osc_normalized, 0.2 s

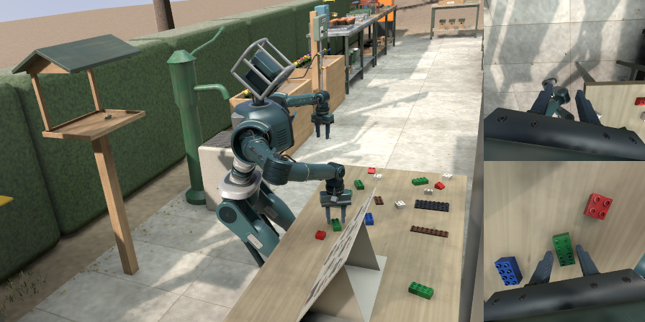R 368 -260 33, 0 0 -100, -96 -28 0, 45. L 232 426 133, -1 0 -100, 91 -42 -1, 45. Base. Camera 538 -1749 917, -31 87 -38, 95 29 -10

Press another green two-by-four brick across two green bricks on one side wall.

[0.001, 0.001, -0.049, 0.000, 0.000, 0.000, 0.19, 0.000, 0.000, 0.000, 0.000, 0.000, 0.000, 0.19, 0.000, 0.000, 0.000]
